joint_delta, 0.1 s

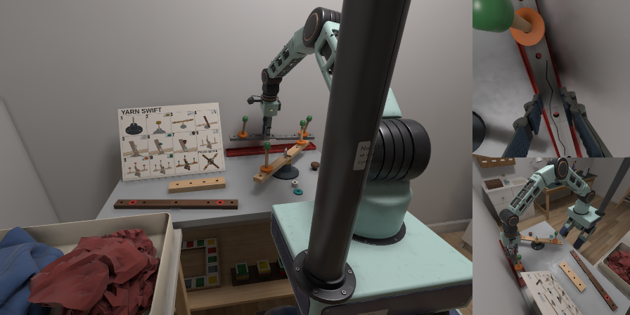R joints 7 52 16 69 -18 46 -76, 726 15 102, 27 -1 -96, 96 -4 27, 33. Torso joints 342. Base. Camera -299 287 487, 89 -11 -44, -14 -99 -3

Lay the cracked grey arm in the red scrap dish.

R494528498497493472496467 B500500500
